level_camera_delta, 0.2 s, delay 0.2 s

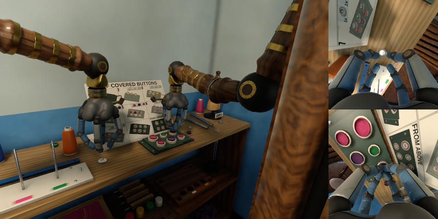R 61 336 821, 0 100 0, 52 0 85, 7, tips 0 -13 179, 14 0 179, -1 14 180, -15 0 180. L -221 318 576, 0 100 0, 98 0 22, 38, tips 0 29 179, 28 0 179, 0 -28 179, -29 0 179. Base. Camera 392, 1 29 96, 100 -4 0

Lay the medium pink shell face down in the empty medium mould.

R500502500500500500493t500505498i493500496m500492496r508500496 L500516499500504500495t500495500i496500500m500505500r505500500 B500500500
